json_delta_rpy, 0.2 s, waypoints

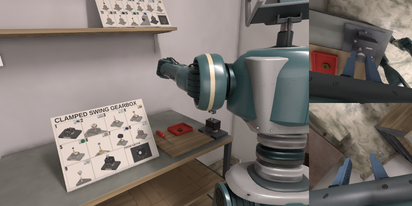R 391 -229 179, 0 0 -100, -1 100 0, 41. L 480 80 140, 0 0 -100, -83 -56 0, 21. Base. Camera -549 346 530, 95 6 -30, 5 -100 -6

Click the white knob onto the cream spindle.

{"right": {"position": {"x": -0.2, "y": 0.2, "z": 0.0}, "rotation": {"roll": 0.0, "pitch": 0.1, "yaw": 0.0}}, "left": {"position": {"x": 0.7, "y": 0.3, "z": -1.7}, "rotation": {"roll": -0.1, "pitch": -0.3, "yaw": 0.0}, "grip": 0.00}, "base": {"forward": -0.2, "left": 0.1, "turn_left": 0.0}}
